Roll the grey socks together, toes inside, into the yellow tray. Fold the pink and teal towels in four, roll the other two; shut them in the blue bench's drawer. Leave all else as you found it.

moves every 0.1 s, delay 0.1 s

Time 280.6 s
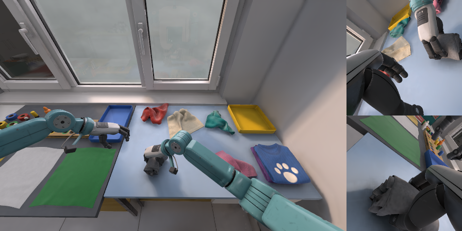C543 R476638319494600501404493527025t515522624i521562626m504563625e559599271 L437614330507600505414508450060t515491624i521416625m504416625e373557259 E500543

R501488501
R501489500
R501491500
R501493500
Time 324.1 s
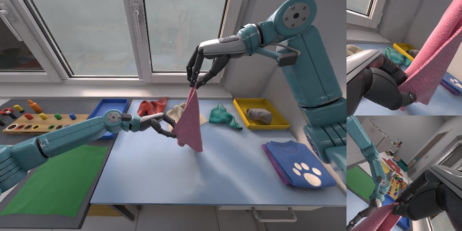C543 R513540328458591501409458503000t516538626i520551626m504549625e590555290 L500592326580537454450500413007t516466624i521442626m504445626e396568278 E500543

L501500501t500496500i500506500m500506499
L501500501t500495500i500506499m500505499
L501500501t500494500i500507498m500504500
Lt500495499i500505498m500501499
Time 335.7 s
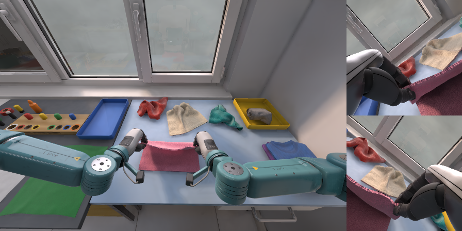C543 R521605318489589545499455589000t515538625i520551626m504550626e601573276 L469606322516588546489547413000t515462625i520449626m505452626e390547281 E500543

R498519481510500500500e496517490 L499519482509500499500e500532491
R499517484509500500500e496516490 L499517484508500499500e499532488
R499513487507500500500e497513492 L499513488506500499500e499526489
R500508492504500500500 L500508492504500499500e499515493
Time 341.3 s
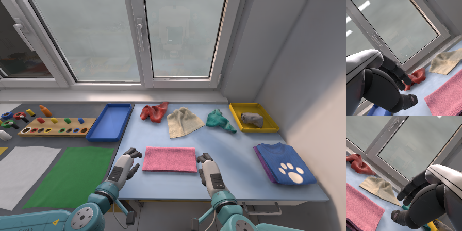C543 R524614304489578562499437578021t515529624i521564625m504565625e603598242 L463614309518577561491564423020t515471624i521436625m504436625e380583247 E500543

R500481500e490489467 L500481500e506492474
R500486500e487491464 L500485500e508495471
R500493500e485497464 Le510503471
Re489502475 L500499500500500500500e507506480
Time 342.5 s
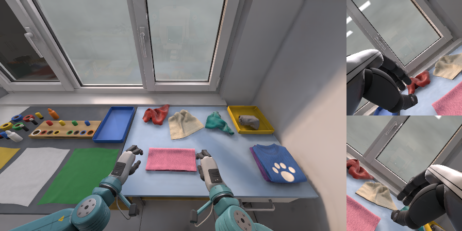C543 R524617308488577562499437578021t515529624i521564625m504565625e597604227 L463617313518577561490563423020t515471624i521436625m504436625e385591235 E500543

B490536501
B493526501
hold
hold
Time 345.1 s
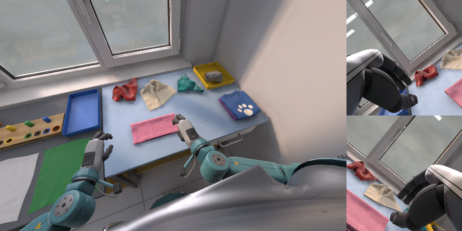C554 R503614316469577556472437572028t515525624i521568625m504568625e597596263 L436613299496577564518563425020t515471624i521436625m504436625e389587199 E480554

R543507505502503498500e534469502
R542507506502503498500e531467502
R541507505501503498500
R542507504501503498500
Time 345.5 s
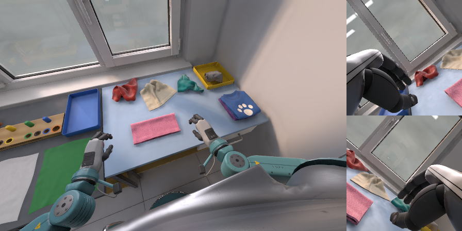C554 R523617319474577558473436572028t515525624i521568625m504569625e612583263 L436613299496577564518563425020t515471624i521436625m504436625e389587199 E480554

R542509502502502498500
R542511499
R541513496501501499500
R540514494
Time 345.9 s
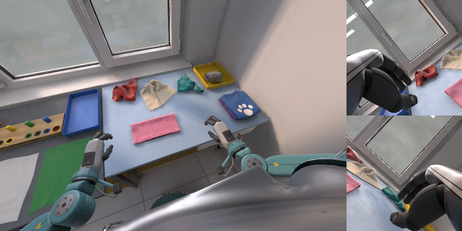C554 R541621319477576560473435571028t515525624i521568625m504569625e622568265 L436613299496577564518563425020t515471624i521436625m504436625e389587199 E480554

R540515492501501500500
R540516492
R540516492
R540515492
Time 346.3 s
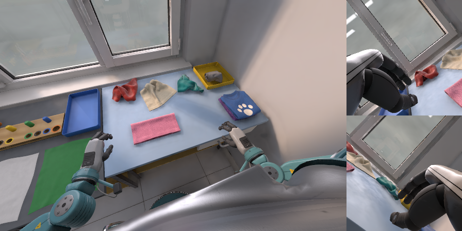C554 R558627316477575561474434571028t515525624i521568625m504569625e626557267 L436613299496577564518563425020t515471624i521436625m504436625e389587199 E480554

R540515491501501500500
R539517492
R538519493501500500500
R532525495
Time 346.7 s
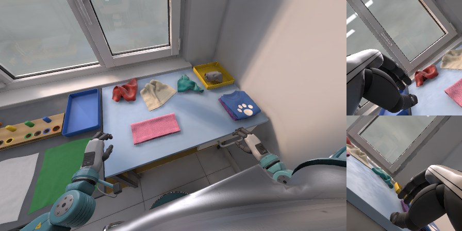C554 R574634313477575562474434570028t515525624i521568625m504569625e627552268 L436613299496577564518563425020t515471624i521436625m504436625e389587199 E480554

R525532498
R517538502
R511540504
R507534504
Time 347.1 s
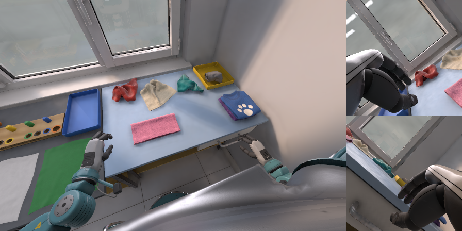C554 R584646312476574563474433570028t515525624i521568625m504569625e626560262 L436613299496577564518563425020t515471624i521436625m504436625e389587199 E480554

R504524503
R502513501
hold
hold
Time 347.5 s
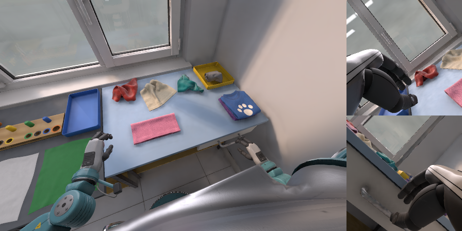C554 R586657313477574563474433570028t515525624i521568625m504569625e622570258 L436613299496577564518563425020t515471624i521436625m504436625e389587199 E480554

hold
R500501502
R499503504t500504500i500497500m500498500
R498506505t500501500i500498500
R498507506t500502500m500499500
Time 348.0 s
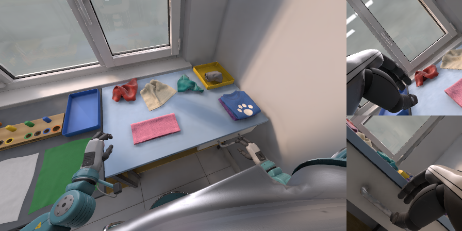C554 R586657314477574563474433570027t515526624i521568625m504568625e622571258 L436613299496577564518563425020t515471624i521436625m504436625e389587199 E480554

R498507507t501507499i500496499m500497499
R498507507t500501500i500499500m500499500
R497508506t500504499i500497499m500498499
R497508506t499497501i500502501m500501501
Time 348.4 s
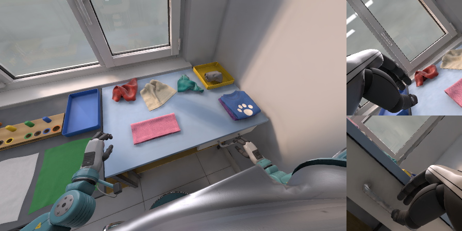C554 R585660317477574563474433570020t516530624i521564625m504566625e620574258 L436613299496577564518563425020t515471624i521436625m504436625e389587199 E480554

R497507507
R498507507
R498506506i500501500
R499505504
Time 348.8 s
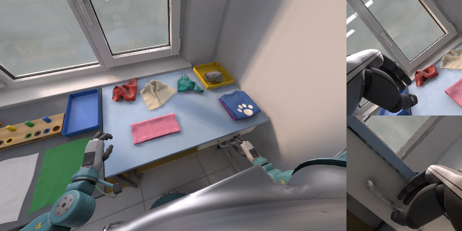C554 R583663320477574563474433570023t515528624i521566626m504566626e617577258 L436613299496577564518563425020t515471624i521436625m504436625e389587199 E480554

hold
hold
hold
R499501501t500505500i500495500m500495500
R499503503t501505499i500497499m500498499
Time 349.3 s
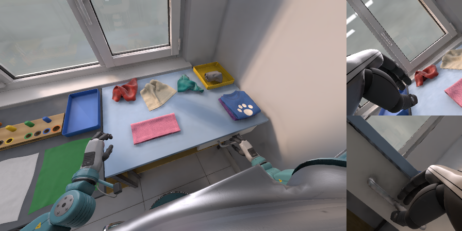C554 R583665321477575563474433570024t515528625i521566625m504566626e616579259 L436613299496577564518563425020t515471624i521436625m504436625e389587199 E480554

R499504503t500502500i500498500m500497500
R499504503t500502500i500499500m500499500
R498504503t500506498i500496499m500497499
R498504503t500501500i500499500m500499500
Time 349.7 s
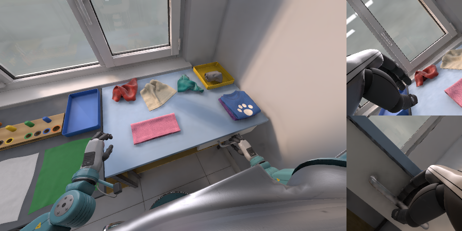C554 R583666322477574563474433570016t515532624i521563625m504563626e615580259 L436613299496577564518563425020t515471624i521436625m504436625e389587199 E480554

Rt500504499i500497499m500498499
Rt500497501i500501501m500500501
Rt500501500i500499500m500499500
Rt500497501i500501501m500500501
hold
Rt500503500i500496500m500495500
Rt500505500i500494500m500494500
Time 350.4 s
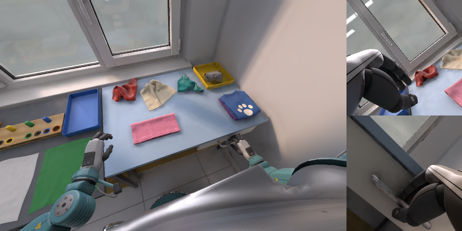C554 R582667323477574563474433570013t515533624i521561626m504561626e614581259 L436613299496577564518563425020t515471624i521436625m504436625e389587199 E480554

Ri500494500m500494500
Rt500504500i500494500m500494500
Rt500504500i500494499m500495499
Rt500506498i499496498m500498498
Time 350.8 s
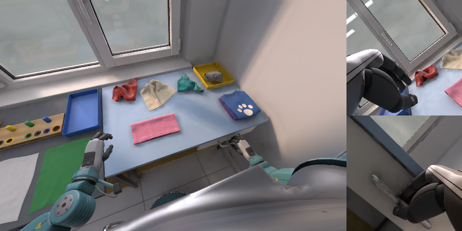C554 R582667323477575563474433570002t515537624i521555626m504554626e614581259 L436613299496577564518563425020t515471624i521436625m504436625e389587199 E480554

Rt502516493i499490495m500496497
Rt503526488i498484492m500494496
Rt503526487i499484492m501493496
Rt503525488i500483492m501493497
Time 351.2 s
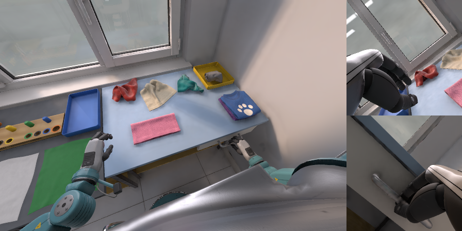C554 R582668323477575562474434570000t515541623i518552624m504550623e614581259 L436613299496577564518563425020t515471624i521436625m504436625e389587198 E480554

Rm501494497
R501497500
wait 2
R501497497
R502497495
